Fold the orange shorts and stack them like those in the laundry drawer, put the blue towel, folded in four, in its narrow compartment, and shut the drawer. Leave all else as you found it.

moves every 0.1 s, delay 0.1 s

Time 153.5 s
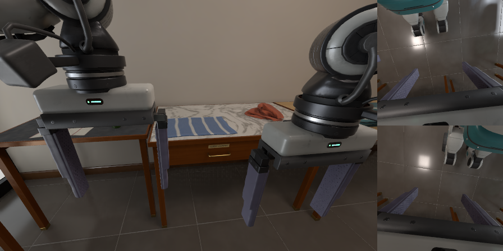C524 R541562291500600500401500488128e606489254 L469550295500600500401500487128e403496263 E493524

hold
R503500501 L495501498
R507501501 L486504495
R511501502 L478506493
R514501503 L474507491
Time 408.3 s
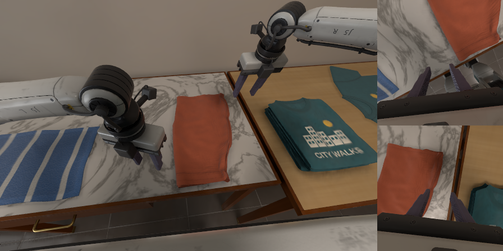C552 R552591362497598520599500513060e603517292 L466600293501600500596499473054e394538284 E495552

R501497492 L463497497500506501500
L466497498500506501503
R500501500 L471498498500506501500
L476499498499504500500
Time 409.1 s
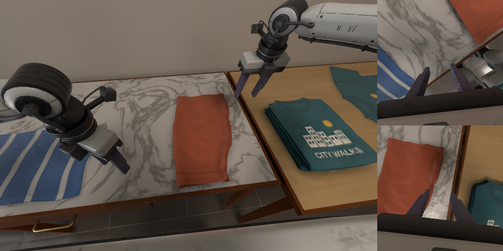C552 R553590359498598517599500513060e603517291 L445598291501600500592500461060e374537265 E495552

hold
hold
R497501495500497500500
R494503490500494499500
R492503487500491499500
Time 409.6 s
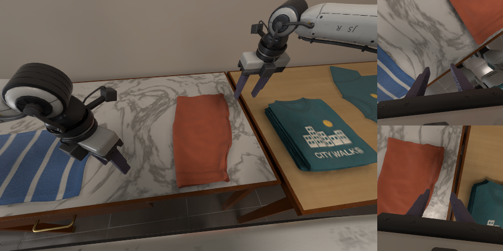C552 R552591358498599517599500514060e604517291 L445598291500600500592500461060e375537265 E495552

R491504486500490499500
R490505485500489498500
R490505483499488498500
R488505481499487498500e500497499
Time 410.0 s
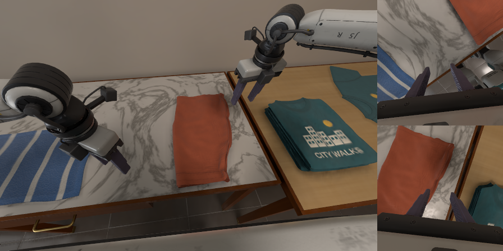C552 R548592352498598517596497529060e605517290 L445598291500600500592500461060e375537265 E495552

R488506480500487498500
R487506479500486498500
R486506478499485498500
R485506477499484498500
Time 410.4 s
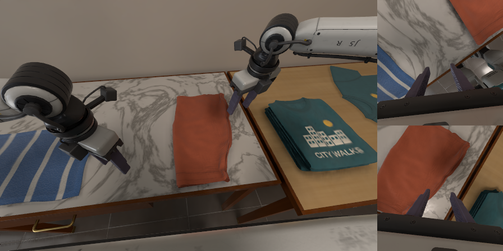C552 R543595343498599516588494547060e605516290 L445598291500600500592500461060e375536265 E495552

R485507477500483498500
R485507476500483498500
R485507475499483497500
R484507475499483497500
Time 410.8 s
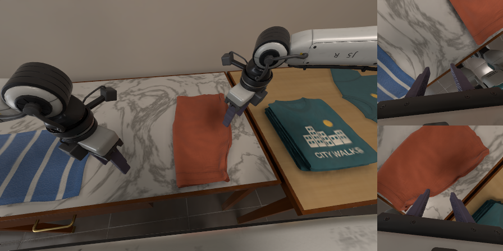C552 R536598333497599515573492568060e605517290 L445598291500600500592500461060e375536265 E495552

R484507475500483498500
R485507475500483498500e492498505
R485507475499483497500e489497507
R484507476499483497500e488499508
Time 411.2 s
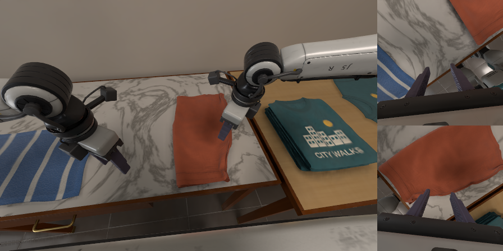C552 R530601322497599515553489584060e602517293 L445598291500600500592500461060e375536265 E495552

R485507476499483498500e489500507
R486506477500484498500
R486506477500485498500
R486506479500485498500
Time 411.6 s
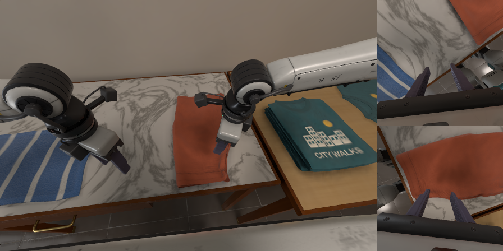C552 R523604312498599514529488595060e596516296 L445598291500600500592500461060e375537265 E495552

R487506480499486498500
R488506481499487498500
R489505482500488499500
R490504484500489499500
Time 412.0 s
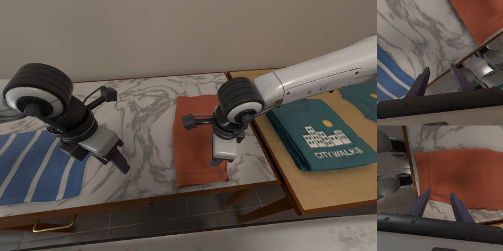C552 R517607303499599513508488599060e590517299 L445598291500600500592500461060e375537265 E495552

R491504485499490499503
R492504487499491499500
R493503489500492499500
R496502493
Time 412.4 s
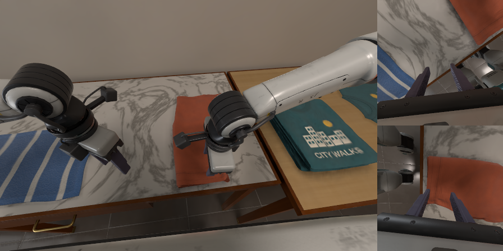C552 R513608296498599512493488599060e585518302 L445598291500600500592500461060e375537265 E495552

hold
hold
hold
hold
hold
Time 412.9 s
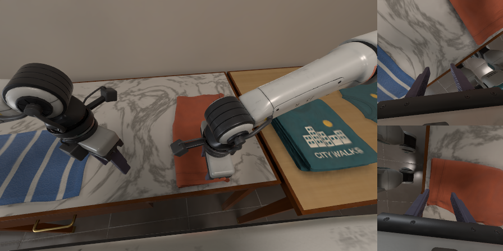C552 R512609295498599512489488599063e583518302 L445598291500600500592500461060e375537265 E495552

R499506499500499500500
R498514498e494505503
R497520497
R497522497
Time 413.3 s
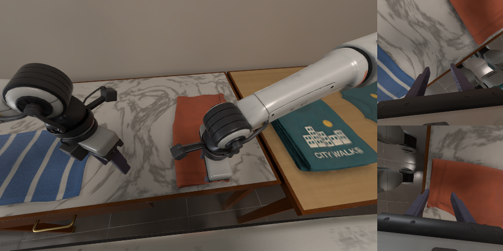C552 R512613294498599512488488598063e581519303 L445598291500600500592500461060e375537265 E495552

R497523496
R497523496
R498520497
R498516498
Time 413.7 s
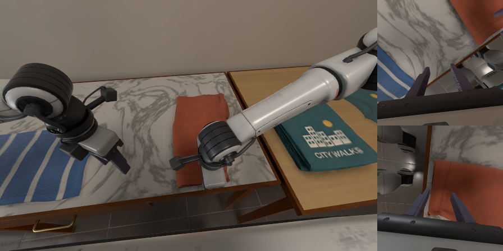C552 R510623292499599512488488599063e578525305 L445598291500600500592500461060e375537265 E495552

R499509498
hold
R500500500500499500500
hold
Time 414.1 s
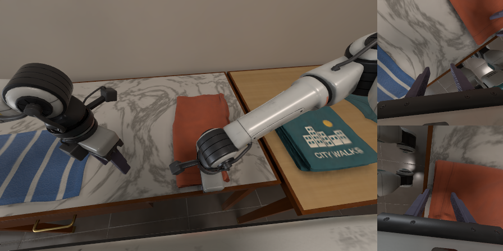C552 R510626292498599512488488598063e576529306 L445598291500600500592500461060e375537265 E495552

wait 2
R500501500
R500502500
R500502500
R500502500
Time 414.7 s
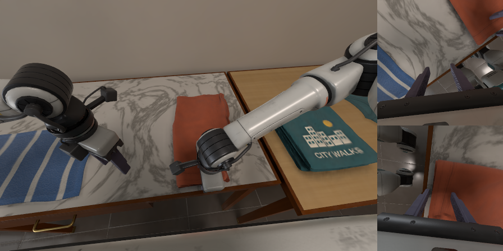C552 R510627292498599512487488598063e576529306 L445598291500600500592500461060e375537265 E495552

R500503500
R500503500500500500488
hold
hold
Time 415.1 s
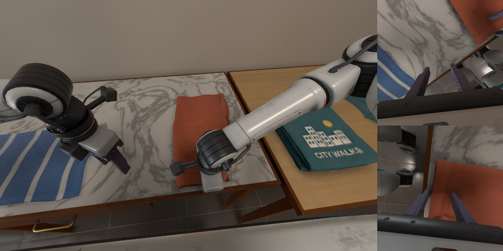C552 R510628292498599512487488598063e576530306 L445598291500600500592500461060e375537265 E495552

hold
R500500500500500500490
R500501500500500500490
R500502500500500500497
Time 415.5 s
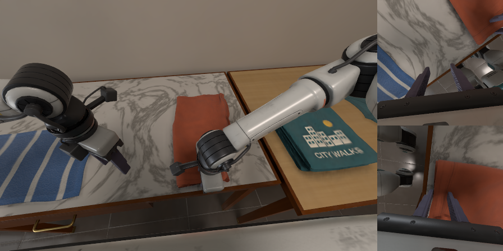C552 R510628292498599512487488598041e576530306 L445598291500600500592500461060e375537265 E495552

hold
R500501500500500500490
R500501500
R500502500500500500497
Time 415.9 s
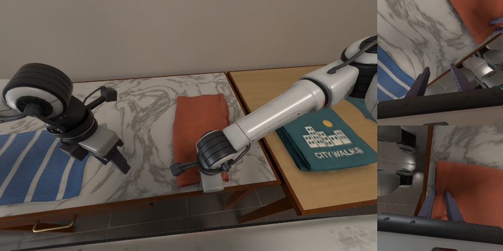C552 R510628292498599512487488598029e576530306 L445598291500600500592500461060e375537265 E495552

hold
R500502500500500500490
hold
R500502500500500500497
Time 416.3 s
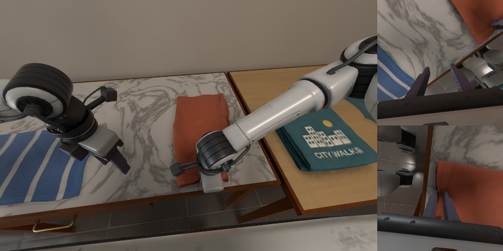C552 R510628292498599512487488598017e576530306 L445598291500600500592500461060e375537265 E495552

R500503500
hold
hold
R500500500500500500500
hold
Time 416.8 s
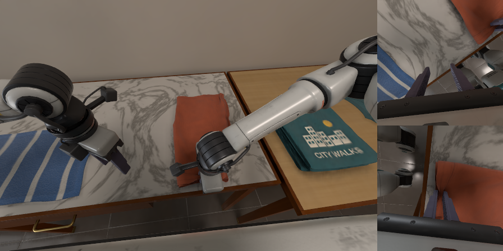C552 R510628292498599513487487598015e576530306 L445598291500600500592500461060e375537265 E495552

hold
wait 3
R500501500500500500493
R500501500500500500493
R500501500500500500493
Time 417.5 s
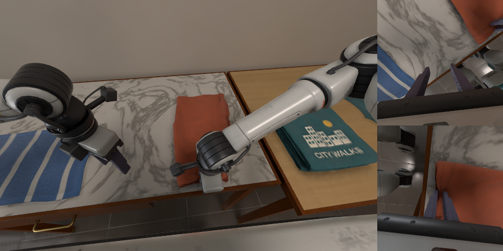C552 R510628292498599513487487598015e576530306 L445598291500600500592500461060e375537265 E495552

R500501500500500500493
hold
hold
R500503500499500500500
hold
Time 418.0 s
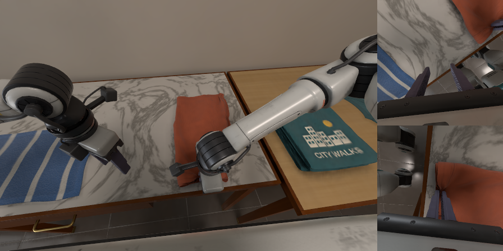C552 R510628292498599513487486598007e576530306 L445598291500600500592500461060e375537265 E495552

hold
hold
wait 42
R501494501499500500500
R501485502
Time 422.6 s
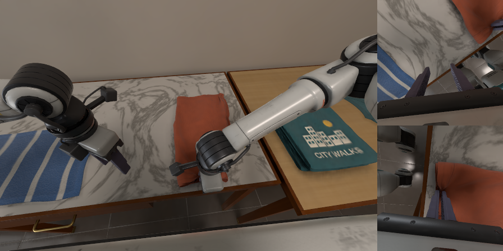C552 R510627292498599513487487598007e576530306 L445598291500600500592500461060e375537265 E495552

R500481502498500500500
R500480502
R500479502498500500500
R500479501
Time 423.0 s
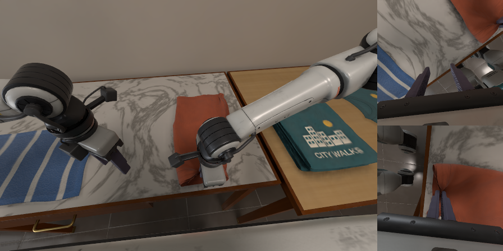C552 R510619293498599511488489599006e578525305 L445598291500600500592500461060e375537265 E495552

R500479502498500499500
R500479502
R500478504498500500500
R499476505498500500500
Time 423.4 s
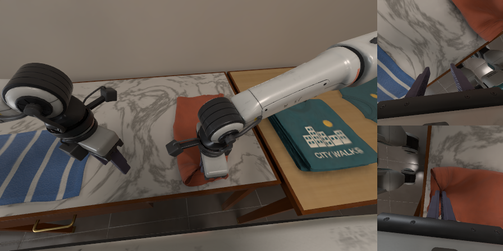C552 R510610294499600509487491599006e580520304 L445598291500600500592500461060e375537265 E495552

R499475505498500500500e503483495
R499475505498500499500e503484496
R499475506498500499500
R500476506498500500500
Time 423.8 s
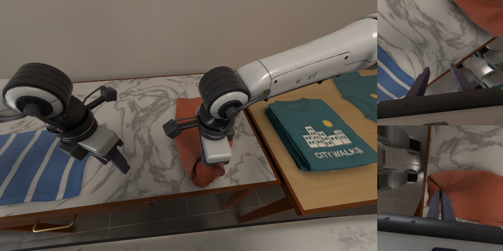C552 R510599297499600506487494599006e582514302 L445598291500600500592500461060e375537265 E495552

R500475506498500500500
R499475505498500499500
R499475505498500499500
R499475506498500500500
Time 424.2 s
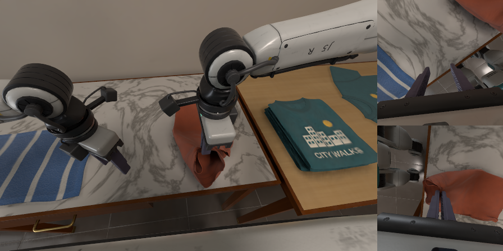C552 R509588299500600503487497599006e584510300 L445598291500600500592500461060e375537265 E495552

R499475506498500500500
R500477505498500500500
R500486503
R500495501
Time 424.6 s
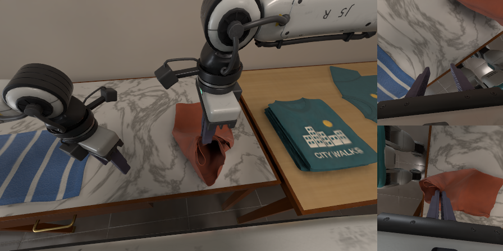C552 R509578301499600500487500599006e584506299 L445598291500600500592500461060e375537265 E495552

hold
hold
hold
hold
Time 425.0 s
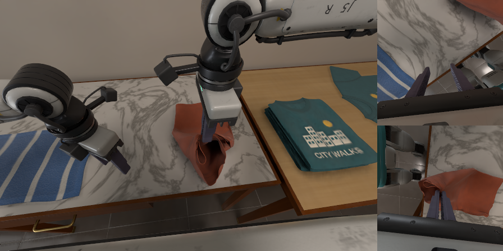C552 R509578302500600500487500599006e584506298 L445598291500600500592500461060e375537265 E495552

R500501500
hold
hold
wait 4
R501507492
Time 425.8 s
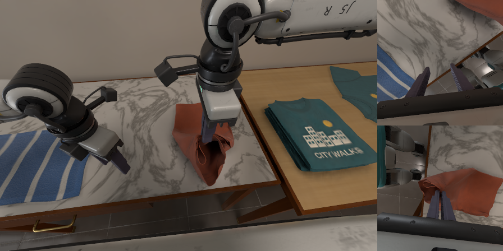C552 R509578302500600500487500599006e584506298 L445598291500600500592500461060e375537265 E495552

R502515485499501499500e499501501
R502518482
R501517483
R502517483
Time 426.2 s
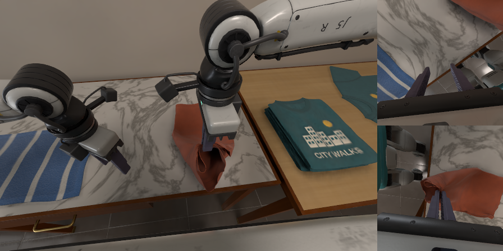C552 R510583297500600499488501599006e584507299 L445598291500600500592500461060e375537265 E495552

R502517483
R502518485501500500500
R501519487
R501520488501500500500
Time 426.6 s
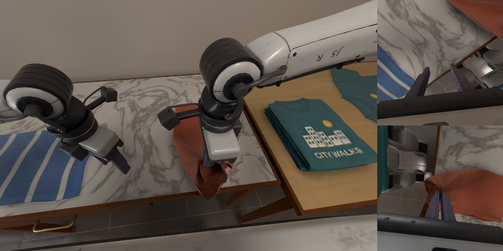C552 R511592289500600501488500599006e583510301 L445598291500600500592500461060e375537265 E495552

R501520488502500501500
R502519488
R502519489501500500500
R502520489501500500500e492507504
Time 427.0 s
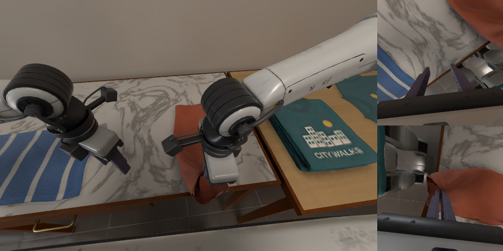C552 R511600284500600503488497599006e581513302 L445598291500600500592500461060e375537265 E495552

R501520489502500500500e489505504
R501519491502500500500
R500519494502500501500
R501520496503500501500
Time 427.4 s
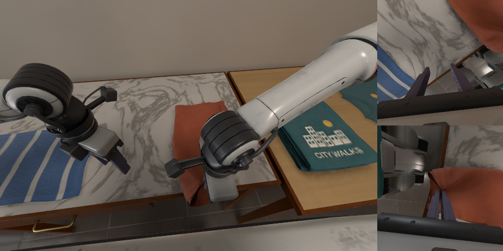C552 R512609280500600505488495599006e577516304 L445598291500600500592500461060e375537265 E495552

R501520496503500500500
R500519496503500500500
R501519496503500500500
R501520495503500501500
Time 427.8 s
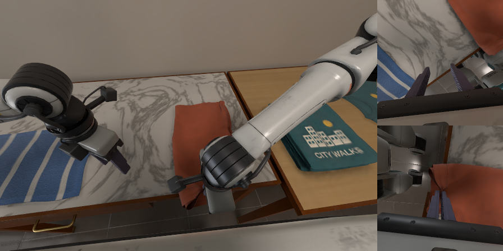C552 R512617278499600510488490599006e573522306 L445598291500600500592500461060e375537265 E495552

R500519496503500501500
R500511498
hold
R500500500
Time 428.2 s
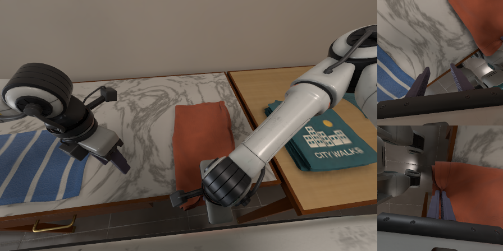C552 R512625277499599513488486598006e570528307 L445598291500600500592500461060e375537265 E495552

hold
hold
R500500500500500500505
hold
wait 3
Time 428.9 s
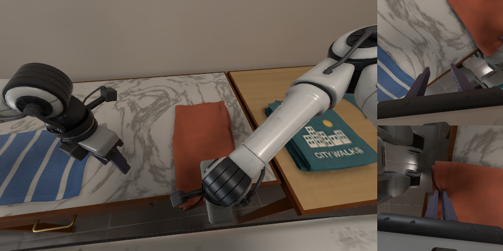C552 R512625277499599513488486598011e570528307 L445598291500600500592500461060e375537265 E495552

hold
R500500500500500500512
hold
R500500500500500500511
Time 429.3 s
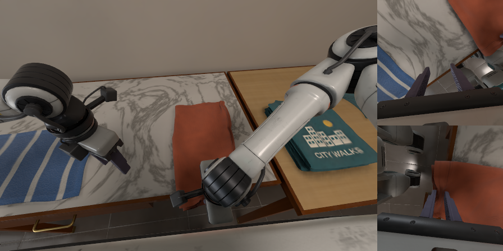C552 R512625277499599513488486598024e570528307 L445598291500600500592500461060e375537265 E495552

hold
R500499500499500500508
R501493497495500499500
R502486494490500499508
